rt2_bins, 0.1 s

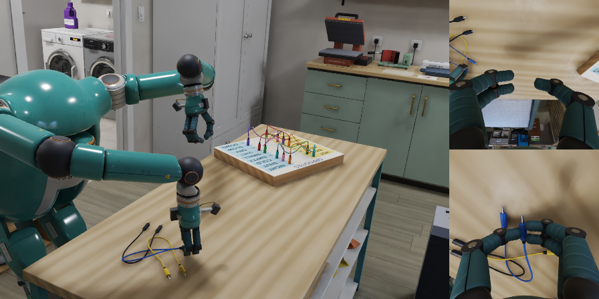R 618 -65 28, -3 8 -100, 75 -66 -8, 5, tips 0 -12 128, 12 9 130, -12 9 130. L 484 205 225, 25 1 -97, 1 100 1, 29, tips 0 24 130, 12 -23 131, -12 -22 131. Base. Camera 1182 -931 705, -45 82 -35, 87 50 6

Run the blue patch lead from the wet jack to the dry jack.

0 116 124 141 132 124 141 255 128 128 128 128 128 128 128 128 128 128 128 128 128 128 128 195 128 128 128 128 128 128 128 128 128 128 128 128
